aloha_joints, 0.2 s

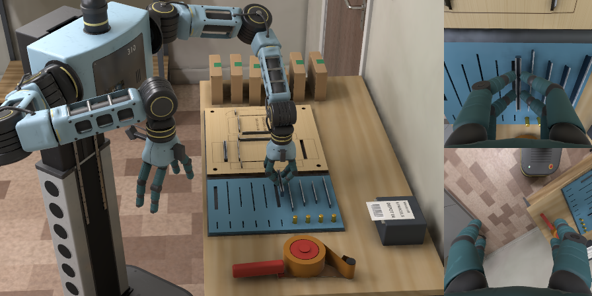R joints 118 60 -102 109 -73 98 138, 438 -255 1168, 0 0 -100, 0 100 0, 112, tips 19 -66 131, 19 66 131, -19 66 131, -19 -66 131. L joints 80 53 -110 98 -102 62 83, 451 257 861, 0 0 -100, 83 56 0, 2, tips 19 10 130, 19 -9 131, -19 -9 131, -19 10 130. Torso joints 782. Base. Camera 1151 -1137 2056, -44 69 -57, 85 53 -2
[1.389, 0.932, -1.927, 1.713, -1.774, 1.091, 1.449, 0.02, 0.019, 0.010, 0.130, 0.019, -0.009, 0.131, -0.019, -0.009, 0.131, -0.019, 0.010, 0.130, 2.059, 1.053, -1.772, 1.897, -1.272, 1.707, 2.411, 1.00, 0.019, -0.066, 0.131, 0.019, 0.066, 0.131, -0.019, 0.066, 0.131, -0.019, -0.066, 0.131, 0.782, 0.000, 0.000, 0.000]

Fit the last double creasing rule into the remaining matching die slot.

[1.407, 1.107, -1.923, 1.740, -1.746, 1.092, 1.286, 0.00, 0.019, -0.012, 0.118, 0.019, 0.024, 0.109, -0.019, 0.023, 0.109, -0.019, -0.021, 0.110, 2.059, 1.052, -1.772, 1.897, -1.272, 1.707, 2.412, 1.00, 0.019, -0.066, 0.131, 0.019, 0.066, 0.131, -0.019, 0.066, 0.131, -0.019, -0.066, 0.131, 0.782, 0.000, 0.000, 0.000]
